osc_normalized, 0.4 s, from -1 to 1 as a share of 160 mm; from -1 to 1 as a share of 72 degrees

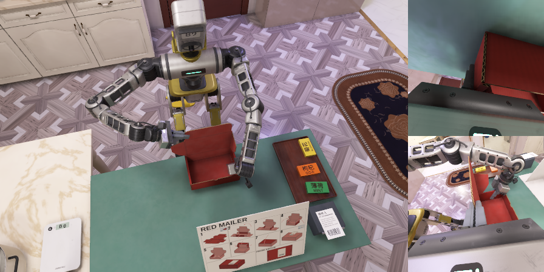R 434 -79 1043, -4 90 -44, 100 5 1, 2. L 503 139 809, -51 -3 -86, 6 -100 0, 9. Base. Camera 996 -61 1960, -51 5 -86, 15 99 -3

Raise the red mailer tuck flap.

[0.006, 0.005, -0.037, -0.005, 0.134, -0.003, 1.00, 0.000, 0.000, 0.000, 0.000, 0.000, 0.000, 0.92, 0.000, 0.000, 0.000]
